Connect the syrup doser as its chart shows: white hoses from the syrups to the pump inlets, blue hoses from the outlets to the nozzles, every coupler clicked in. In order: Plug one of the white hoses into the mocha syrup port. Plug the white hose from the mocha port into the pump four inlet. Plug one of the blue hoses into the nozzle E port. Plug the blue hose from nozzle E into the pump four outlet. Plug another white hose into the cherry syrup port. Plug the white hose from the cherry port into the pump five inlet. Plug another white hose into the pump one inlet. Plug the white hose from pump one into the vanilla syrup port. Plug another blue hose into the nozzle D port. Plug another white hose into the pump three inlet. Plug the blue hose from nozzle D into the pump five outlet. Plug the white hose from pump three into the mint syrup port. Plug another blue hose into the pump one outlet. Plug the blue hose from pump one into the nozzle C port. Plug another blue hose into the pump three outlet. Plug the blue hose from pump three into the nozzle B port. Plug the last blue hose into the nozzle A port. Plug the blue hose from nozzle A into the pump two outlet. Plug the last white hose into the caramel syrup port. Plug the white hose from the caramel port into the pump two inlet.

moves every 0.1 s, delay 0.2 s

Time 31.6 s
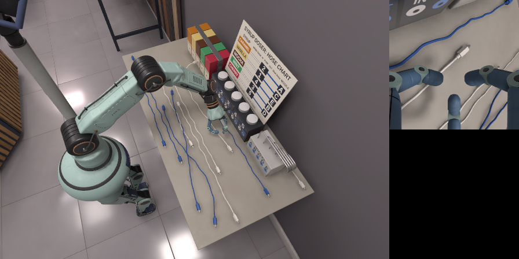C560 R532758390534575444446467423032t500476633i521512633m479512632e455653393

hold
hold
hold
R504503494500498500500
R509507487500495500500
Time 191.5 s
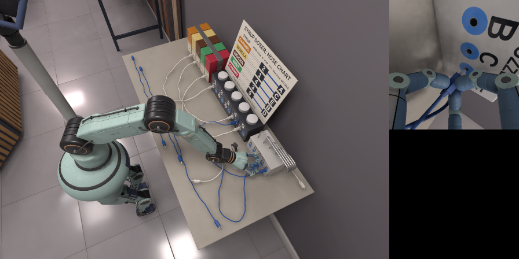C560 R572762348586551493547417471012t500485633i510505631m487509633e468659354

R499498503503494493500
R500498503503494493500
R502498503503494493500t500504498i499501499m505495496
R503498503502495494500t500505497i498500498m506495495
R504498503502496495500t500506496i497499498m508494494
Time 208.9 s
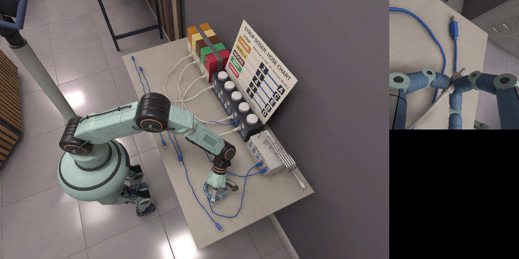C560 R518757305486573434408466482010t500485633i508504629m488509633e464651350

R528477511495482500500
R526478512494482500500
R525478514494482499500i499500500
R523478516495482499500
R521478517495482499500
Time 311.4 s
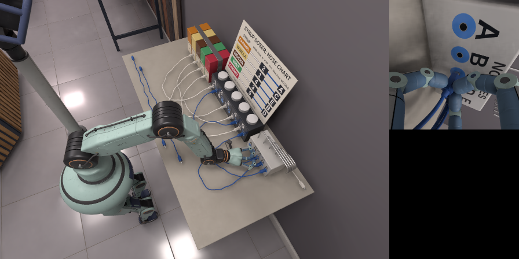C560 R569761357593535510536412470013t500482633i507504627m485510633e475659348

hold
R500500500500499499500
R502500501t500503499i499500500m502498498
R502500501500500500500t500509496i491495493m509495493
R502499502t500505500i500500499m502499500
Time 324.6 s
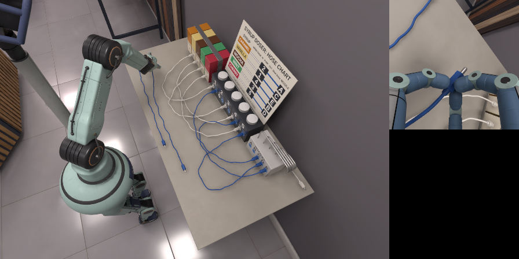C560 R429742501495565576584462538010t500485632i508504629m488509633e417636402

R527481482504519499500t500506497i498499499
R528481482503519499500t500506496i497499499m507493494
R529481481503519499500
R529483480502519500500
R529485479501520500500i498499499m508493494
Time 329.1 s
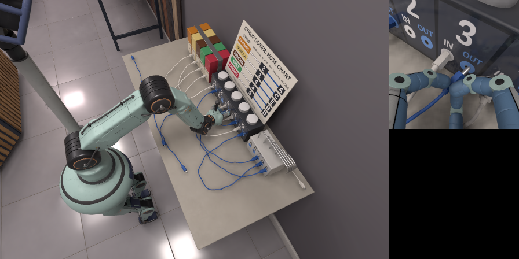C560 R534762426552553567563529428004t500486633i501501625m490510634e465651368

R503502501t500509495i501500503m509490492
R504503502
R504503502501500499500
R503501501502503497500m508491493
R502498500502505494500t500508496i502501504m507491494
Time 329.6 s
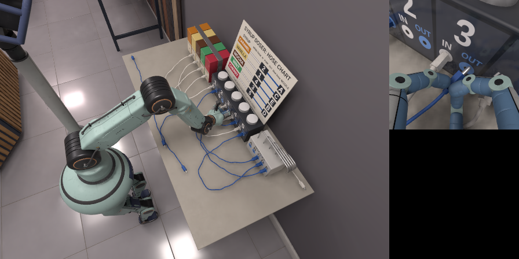C560 R535762426552553567563529428003t500486634i501501625m491510634e465652369

R502497499503506493500t500507496i503502504m506492494
R503497499503506493500t500506496i504502505m505492495
R504498499503506493500t500505497i505502505m504492496
R504498500503505493500m504493496
R504499501502504495500i506503505m503493496
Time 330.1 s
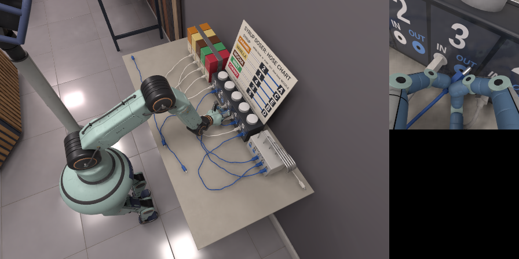C560 R537761426563544564559526423003t500486634i501501626m490510635e465654371

R504500501501503497500t500504497i505503505m503494496
R504500501i505503505
hold
Rm504495496
Rt500505497m505494496
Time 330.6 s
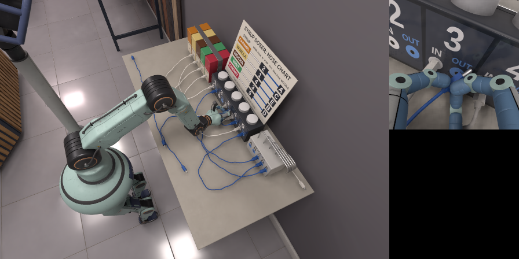C560 R538760426569539561556525421006t500486635i503502627m489510635e465656373

R501500500
R494496497496498500500t500501497i507504505m501496496
R488492494491496500500t500495498i513507506m495500498
R485491494487495500500t500491499i516509505m491502497
R486492495484495500500t500491500i513508502m491504498
R487492495483494500500t500495499m492504499
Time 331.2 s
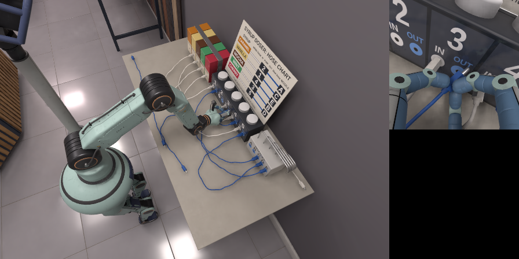C560 R535759425568542560558519421011t500484634i508505630m487509634e463652372

R488492495483495501500t500498499i503502500m497502500
R488492495482496501500
R488492496482496501500
R487492496482496501500
R487491496483497501500
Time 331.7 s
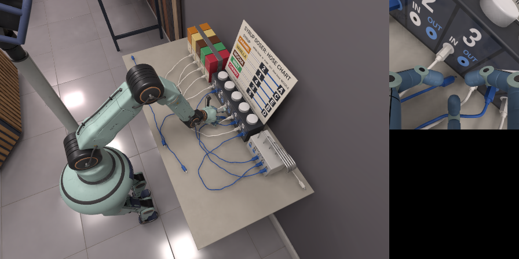C560 R528755421563559550565495424033t500476633i520512632m478512632e455640371

R488491496483498501500
R487492497483498501500
R486493497487498501500
R487493496491499501500
R492495497
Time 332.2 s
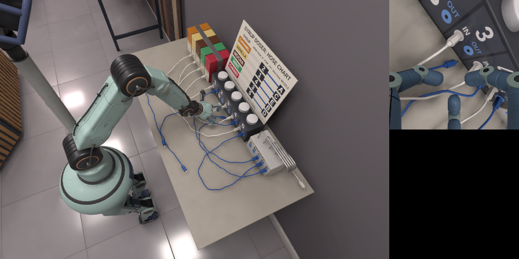C560 R522751418560573533569472434032t500476633i520512632m479512632e446631372

hold
hold
hold
R500500499
R500500500500501500500
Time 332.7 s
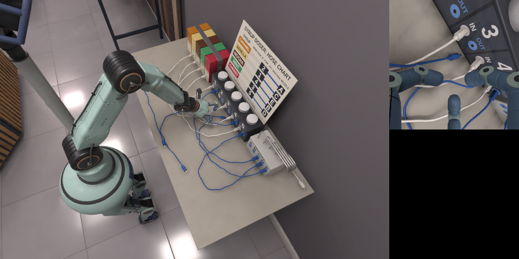C560 R518749417560576527570467437032t500476633i520512632m479512632e443629372

R501501503503506501500
R502503507507512503500
R501504507509515503500
R501503505509516503500
R501502503509516503500
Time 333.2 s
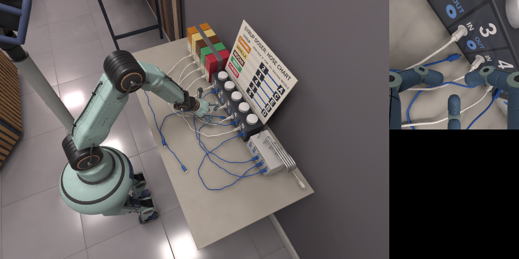C560 R518750418560576525565472429032t500476633i520512632m479512632e443629374

R501501503510517503500
R500502503510516503500
R500502502509516503500
R501502502509516503500
R501502503509516502500
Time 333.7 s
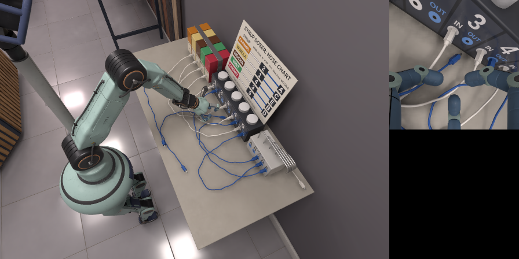C560 R519751420563575520541490409032t500476633i520512632m479512632e443631377

R501502503509516502500
R501502503510516502500
R501502502510517501500
R501502502509516501500
R501502503509516502500
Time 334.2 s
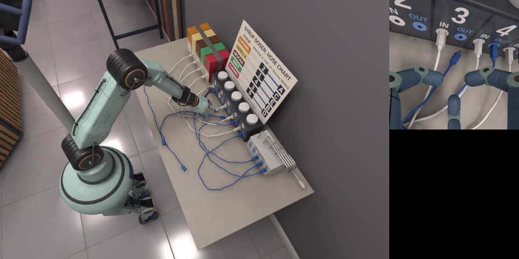C560 R519752421564576514511508401032t500476633i520512632m479512632e443633380

R501502503510516501500
R501502502510516501500
R501502502510516501500
R501502502509516501500
R501502502509516500500
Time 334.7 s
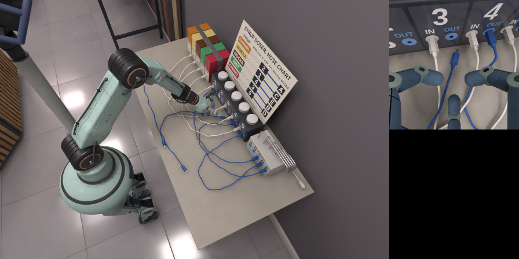C560 R520753422565575507481526405032t500476633i520512632m479512632e443635382

R501502503510516500500
R501502503510517500500
R501502502510517500500
R501503502509516500500
R501502502509516500500
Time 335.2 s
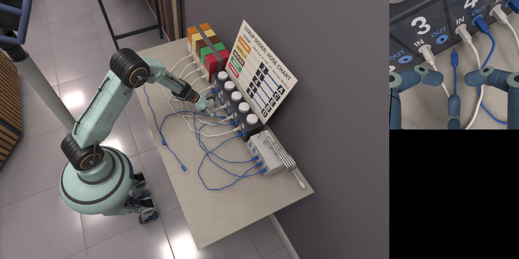C560 R520754423566575501453542422032t500476633i520512632m479512632e443637385

R501502502510516499500
R501502502510516499500
R501503502510516499500
R501503502509516499500
R502502502509516498500
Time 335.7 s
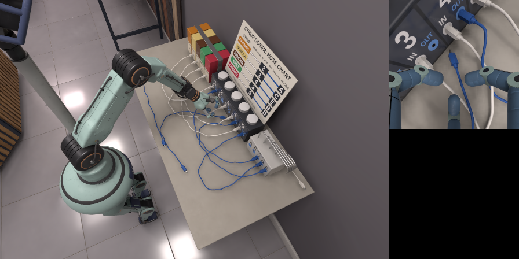C560 R521755424565575495434554448032t500476633i520512632m479512632e443640388

R502502502510516498500
R501502502510516498500
R501502502509516498500
R501503502509516498500
R502503503509516498500
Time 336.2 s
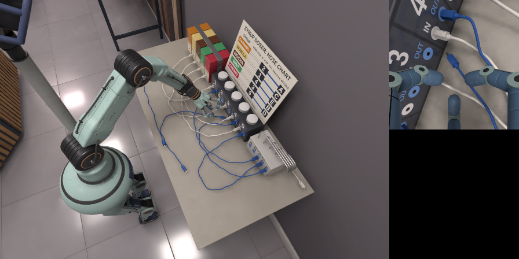C560 R522757425565575489424563481032t500476633i520512632m479512632e444643390

R502503503509516498500
R502505504509515498500
R503506504507512498500
R502505503504507499500
R501502501
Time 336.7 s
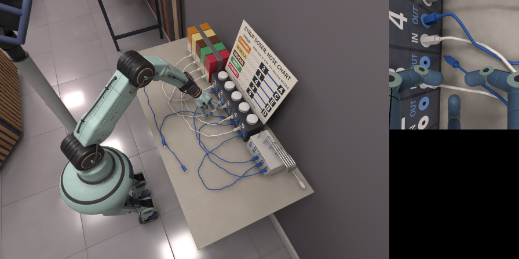C560 R522759426563576482426565515032t500476633i520512632m479512632e445647393

hold
hold
R507503498500499501500
R515507495500498502500
R521510493501496503500
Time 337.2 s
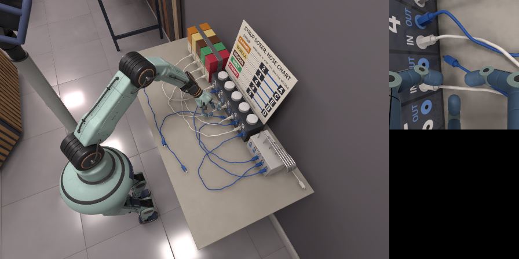C560 R523760427563576481428565522032t500476633i520512632m479512632e445648394

R523511492501495503500
R521514493501496502500m500499501
R516517494m498497502
R510518496500500501500m496497504
R505515499m499499501
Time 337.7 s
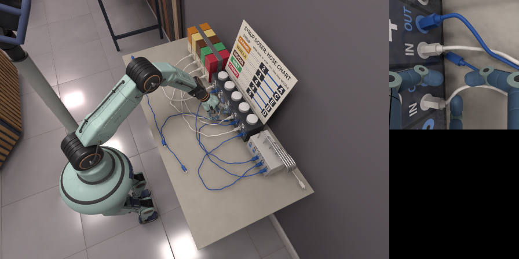C560 R532765424560579486423562518031t500476633i520512632m482514629e451653392

R500508500
R499503500t500506500i495497500m506498500
R499502500t500512500i490494500m511494500
R500502500t500512500i490495500m511494500
R500502501t500499499i499500499m501499499
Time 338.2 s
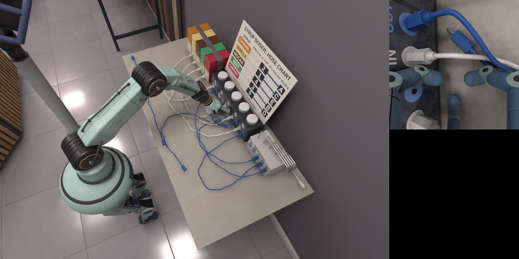C560 R535771423559579486423561518030t500477633i520511632m480511633e454658392

Rt500501498i496498497m504498497
R500500500t500499500i499500500m501499499
Rt500504499i496498499m505497498
Rt500504499i495497498m506497498
R500498500
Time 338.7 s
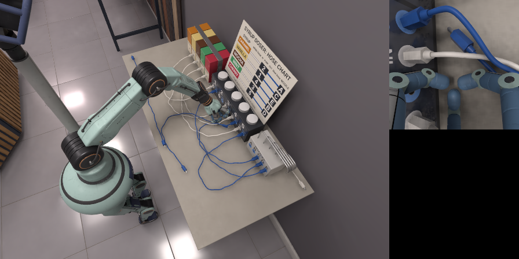C560 R535772424559579486423561518011t500485631i511507631m489506631e454658392

R500493500t500499501i501500501m499501501
R500487500t500501500i499500500m500500501
R500483500t500499501i501501502m499501502
R500479500t500502499i498499499m502499499
R500479500t500503499i497498498m504498498
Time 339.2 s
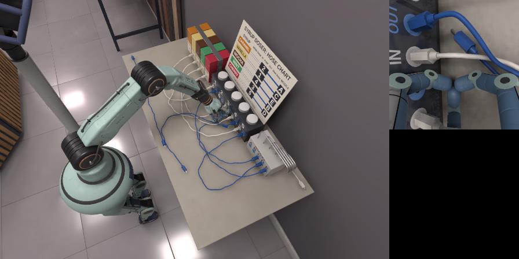C560 R535769423559579486423561518005t500488631i509505631m492505631e454656391

R500481500i496498498
R500485500m505493496
Rt500499502i503502503m499496499
R501492500m498493499
Rm498492499
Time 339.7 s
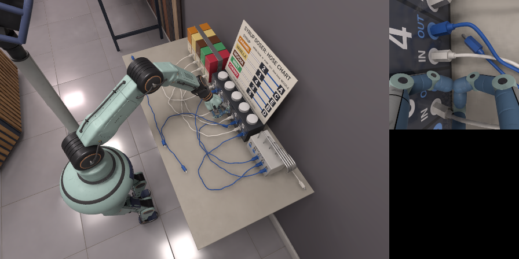C560 R535761423560579485423561517004t500491630i506504630m494513633e451651390

Rm498489498
Rt500498500i502501500m498487497
R494495502t500487500i512507500m487492497
R487495504502500499500t500487501m484493496
R480495506502500498500t500490500m483495496
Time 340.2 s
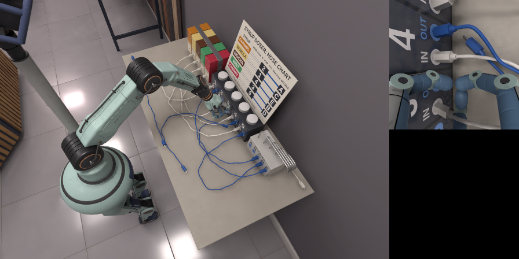C560 R535761423560579484423562516010t500489632i509506632m492516634e451651390

R474498508501501497500m486494497
R474499509501501497500m490495497
R479499507501500498500
R486499504m497498499
Rm500500499
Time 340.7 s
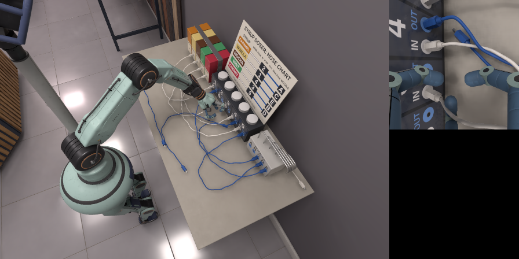C560 R526760425563576484426565517034t500476632i521512632m474508631e447648392

Rm502501500
Rm504502501
Rm506503502
Rm506503502
hold
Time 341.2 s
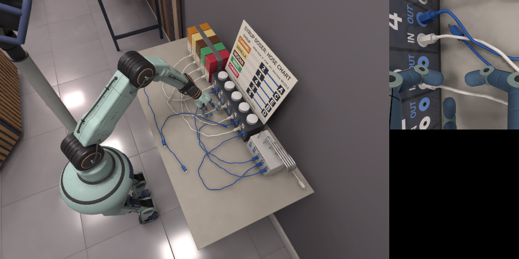C560 R522760426564575485427566517035t500476632i521512632m473509630e445647393

hold
hold
R495502498495495501500t500504500i497498500m504498500
R490502497490489501500t500504498i494496497m506497497
R490502498487487502500t500503500i497498500m503499500
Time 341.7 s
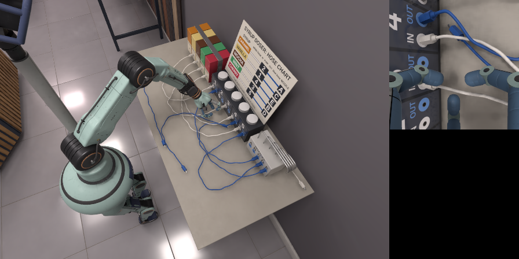C560 R522760426564575485426566516032t500476632i521512632m479512632e445647393

R493501499486487502500t500505497i493496496m507496496
R495501499486486502500t500501501i501500502m500500502
R495501499487486502500t500503498i494497497m506497497
R495501499487487502500t500498502i503502502m497502502
R495501499486487502500
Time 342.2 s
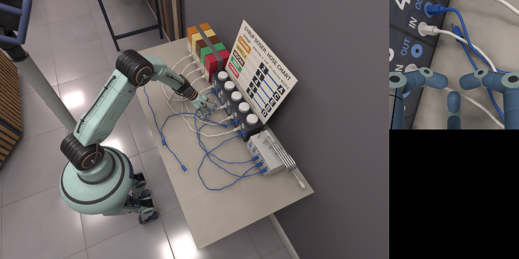C560 R518761425566573483425563481019t500482631i515509631m485508631e443646394

R495501499486487503500m496502503
R496501499486487503500
R496501499486487503500
R495501499486487503500
R495501499486487503500
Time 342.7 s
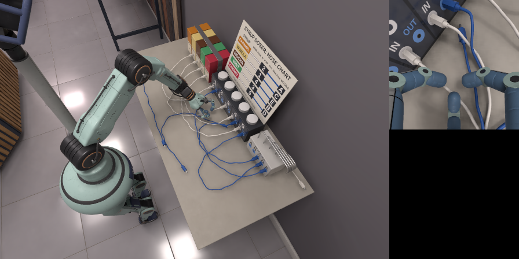C560 R515761424567572480431550448024t500480633i517510632m483510633e442646395

R495501499486487503500
R495501499486488503500
R495501499486488503500
R495502499486487503500
R495502499486487503500
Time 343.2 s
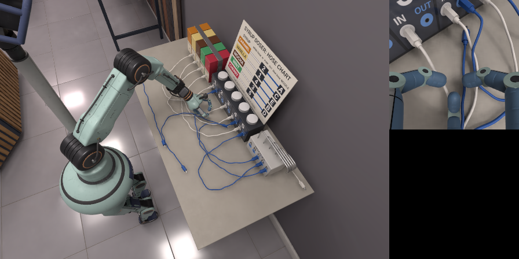C560 R513762424568570478445529422024t500480633i517510632m483510633e441647397

R495501499485488503500
R495501499485488504500
R496501499486488504500
R496501499486488504500
R495501499486488504500
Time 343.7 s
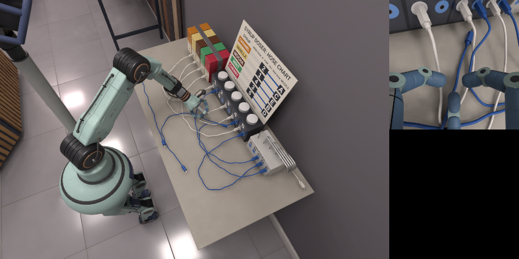C560 R510762423570567476464503407024t500480633i517510632m483510633e440647398

R495501499485488504500
R495501499485488504500
R494501499486489504500
R492502498487490504500
R491502497488491503500
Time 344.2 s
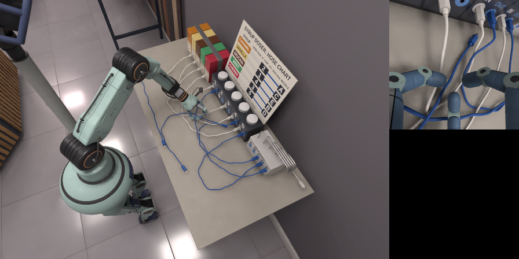C560 R508763422571565473487475404024t500480633i517510632m483510633e439648400

R494501498493494502500
hold
hold
hold
R506506500501501503500t500502500i499499500m502499499
R512511500502502505500t500504498i496497498m506497497
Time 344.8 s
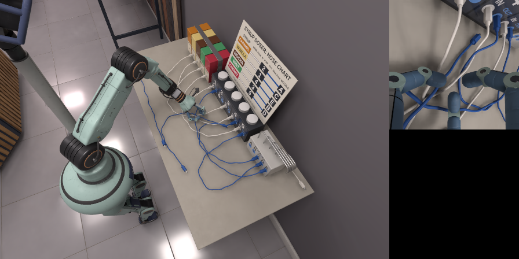C560 R505763421571564472498462408024t500480633i517510632m483510633e437648401

R510513499t500502500i499499500m502499499
R503513500t500504498i495497497m505497497
R499511500t500499501i501501501m498501501
R499509500
R500506500t500497502i502501502m497502502
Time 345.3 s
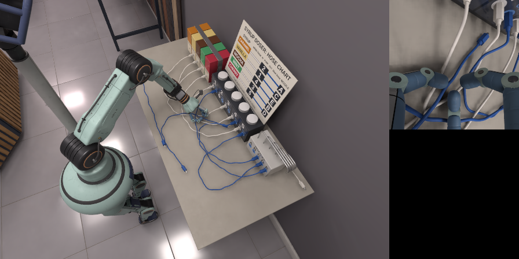C560 R508769421568568472498463407017t500483632i515508631m486508631e441652401

R500504500t500504501i497498501m502499502
hold
R500504499t500504500i496498500m502498501
Rt500504500i496498500m503497500
R500504499t500504500i496498500m503496500
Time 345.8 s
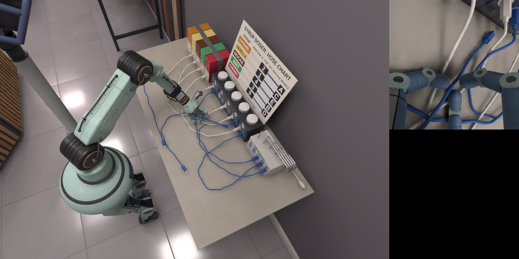C560 R508771422568568472498464407013t500486632i513508632m488508632e441653402

Rt500504501i496498500
R501504499t500504501i496497500m502496501
Rt500504500i496497500m503496500
Rt500505500i496497500
Rt500500499i495497499m499498499
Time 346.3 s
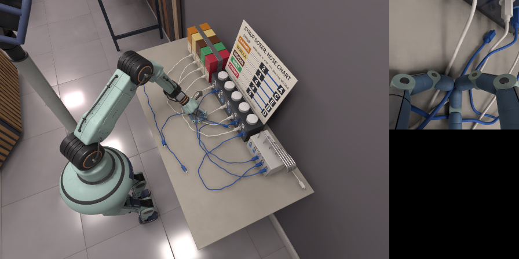C560 R508771421568568472498464407003t500491633i508505633m492507633e441654402

R501503499500500500500i495497499
R501502499i494497499
R500500500t500503499i497498498m501497499
R498497501t500506497i494497494m505494496
R495493502t500509494i491495490m509492492
